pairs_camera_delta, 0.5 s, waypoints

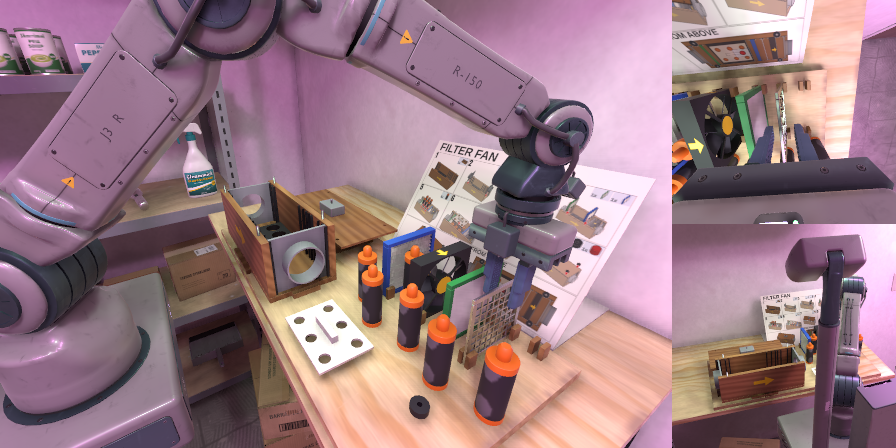R 241 98 447, 3 90 43, 49 36 -79, 28. Base. Camera 416, -4 -90 -42

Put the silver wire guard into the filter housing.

position x=+1 y=+41 z=+19 rotation rx=+0.0 ry=+0.0 rz=-0.1 | base forward=+0 left=+0 turn_left=+0.0
